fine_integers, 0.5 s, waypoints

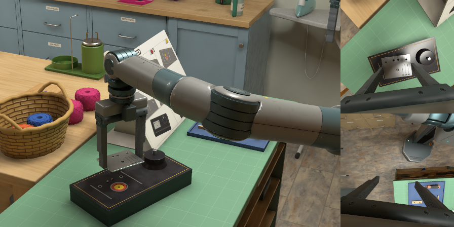R 364 -337 295, 0 0 -100, 0 100 0, 128. L 612 542 115, -1 2 -100, -33 -94 -2, 100. Base. Camera -193 1541 843, 50 -76 -42, -83 -56 3
36382,-33655,29512,-5,-31397,3,12800,61204,54237,11490,-30759,5219,162,9952,0,0,0

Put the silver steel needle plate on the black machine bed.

36355,-33665,29524,-5,-31409,2,12800,59875,57812,7662,-31299,3065,54,8927,-8,-13,-3
